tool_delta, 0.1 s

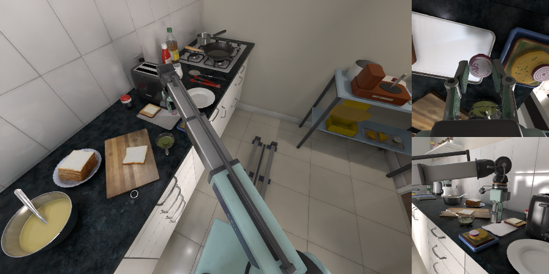R -180 594 666, 0 100 0, 98 0 -18, 36. Base. Camera 669, 0 78 62, 100 0 0

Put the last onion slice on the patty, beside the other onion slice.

R493524498500500459499 B500500500
